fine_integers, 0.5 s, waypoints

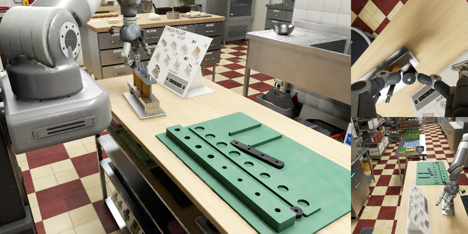R 497 608 999, 2 2 -100, 73 68 3, 34, tips 0 -30 157, 30 121 161, 0 27 160, -30 123 158. Base. Camera -19 -650 1375, 46 78 -44, 86 -51 0
49699,60821,99922,12461,28725,399,3371,0,-2972,15748,3034,12053,16074,0,2729,15980,-3034,12319,15843,0,0,0

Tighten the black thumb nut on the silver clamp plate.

49750,60812,99903,12579,28677,386,2379,0,-2474,15749,3034,12538,15690,0,2229,15980,-3034,12401,15687,0,-3,4
